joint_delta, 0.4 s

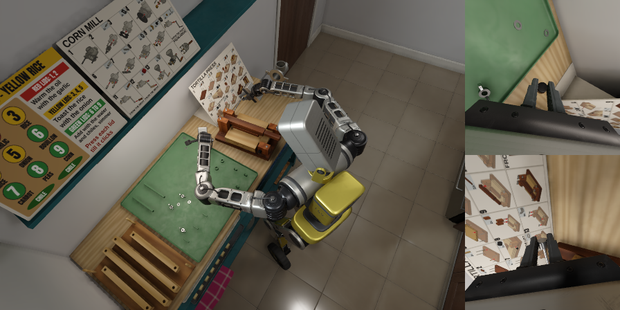R joints 83 25 -84 59 -107 45 -77, 708 -120 114, 64 30 -71, -64 -31 -71, 19. L joints 76 40 -81 76 -119 50 101, 664 215 73, 64 -15 -75, 62 -47 62, 18. Torso joints 398. Base. Camera -167 470 1279, 44 -23 -87, -59 -80 -9

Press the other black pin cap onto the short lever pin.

R500500500501500500500481 L476514547541549506616482 B500500500
